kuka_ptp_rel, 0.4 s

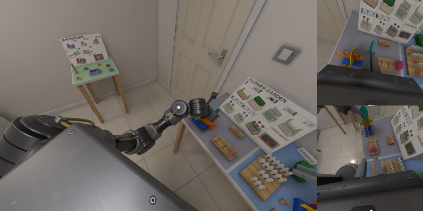R joints 39 76 -43 118 -47 10 -114, 473 -329 273, 37 66 -66, 87 -49 0, 20. L joints 29 -2 -24 96 -37 -69 -142, 633 -2 206, 66 -37 -65, -49 -87 0, 2. Torso joints 808. Camera 116 42 742, 56 36 -75, 54 -84 0

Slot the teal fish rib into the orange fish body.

R: PTP_REL {A1 -0.07, A2 0.08, A3 0.00, A4 0.00, A5 0.10, A6 0.06, A7 -0.04}
L: PTP_REL {A1 -0.19, A2 1.11, A3 3.69, A4 -1.73, A5 -2.50, A6 2.60, A7 -1.20}
L: GRIP(0.0)
